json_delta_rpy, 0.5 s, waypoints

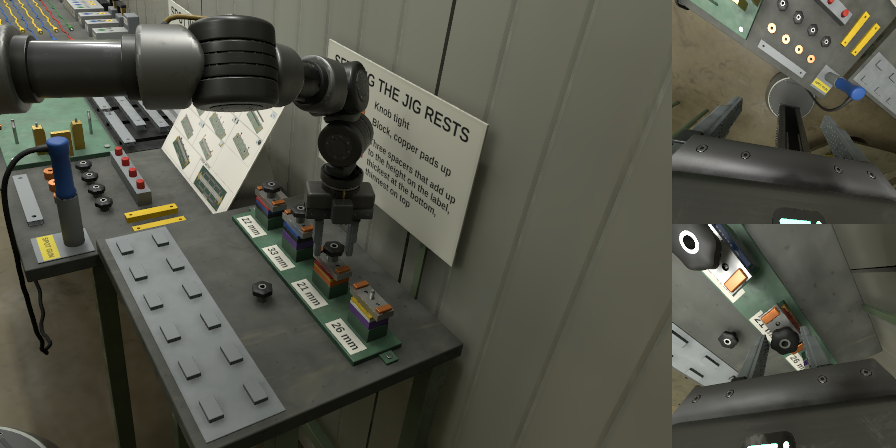R 573 -533 100, 0 0 -100, 72 -70 0, 45. L 353 160 350, 0 0 -100, 0 -100 0, 110. Base. Camera -126 -1008 683, 70 48 -53, 61 -79 10

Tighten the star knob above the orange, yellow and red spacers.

{"right": {"position": {"x": -0.2, "y": -0.4, "z": 0.1}, "rotation": {"roll": -0.4, "pitch": 0.0, "yaw": 63.0}}, "left": {"position": {"x": -0.2, "y": 0.2, "z": 0.0}}}
